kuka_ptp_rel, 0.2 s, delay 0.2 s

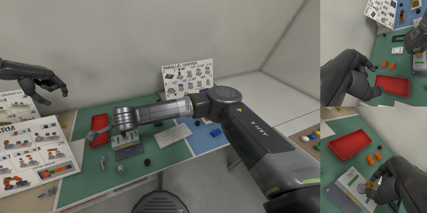R joints 84 -2 -94 101 47 -75 74, 367 180 1002, 0 0 -100, 83 56 0, 7, tips 17 30 124, 16 61 125, 7 45 63, -10 43 56, -22 42 51. L joints 47 72 -5 113 96 -97 -1, 369 359 1214, 0 0 -100, -82 58 0, 22, tips 15 -21 125, 15 -73 126, 6 -43 74, -10 -40 66, -21 -39 60. Torso joints 373. Base. Head 0 45. Camera 74 4 1468, 71 0 -71, 0 -100 0

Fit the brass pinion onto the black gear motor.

R: PTP_REL {A1 -2.43, A2 0.09, A3 0.83, A4 -0.27, A5 -1.93, A6 -0.79, A7 -1.11}
R: GRIP(0.0)
L: PTP_REL {A1 -0.63, A2 0.13, A3 0.26, A4 0.15, A5 -0.04, A6 0.33, A7 -0.09}
L: GRIP(22.5)
SET_torso({t1 1.7})
